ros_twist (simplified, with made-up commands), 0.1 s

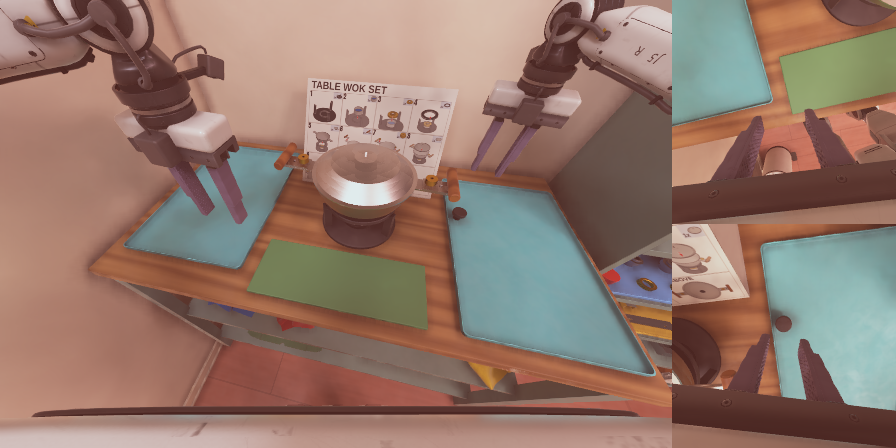R 581 -352 180, 2 -1 -100, -46 -89 0, 40. L 418 199 207, 0 0 -100, -29 -96 0, 58. Base. Head 0 50. Camera 147 -1 493, 64 0 -77, 0 -100 0

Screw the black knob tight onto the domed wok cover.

right_twist: {linear: {x: 0.000, y: -0.007, z: -0.250}, angular: {x: 0.04, y: 0.06, z: 0.00}}
right_gripper: {position: 0.040}
left_twist: {linear: {x: 0.000, y: 0.000, z: 0.000}, angular: {x: 0.00, y: 0.00, z: 0.00}}
left_gripper: {position: 0.058}
cmd_vel: {linear: {x: 0.000, y: 0.000}, angular: {z: 0.00}}
head: {pan: 0.00, tilt: 0.00}
